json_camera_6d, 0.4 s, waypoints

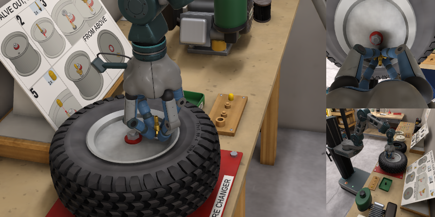R -12 38 1026, 7 84 54, 82 -36 45, 13, tips 0 -15 154, 16 0 156, 0 18 157, -19 0 157. Camera 734, -7 -84 -54
{"arm": {"position": [-0.012, 0.038, 1.026], "rotation": [-0.569, -0.414, 0.711, 0.820, -0.357, 0.448], "gripper": 0.013, "thumb": [0.000, -0.015, 0.154], "index": [0.016, 0.000, 0.156], "middle": [0.000, 0.018, 0.157], "ring": [-0.019, 0.000, 0.157]}}

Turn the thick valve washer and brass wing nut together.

{"arm": {"position": [-0.011, 0.035, 1.024], "rotation": [-0.569, -0.411, 0.712, 0.819, -0.360, 0.447], "gripper": 0.017, "thumb": [0.000, -0.017, 0.154], "index": [0.019, 0.000, 0.155], "middle": [0.000, 0.019, 0.156], "ring": [-0.020, 0.000, 0.156]}}
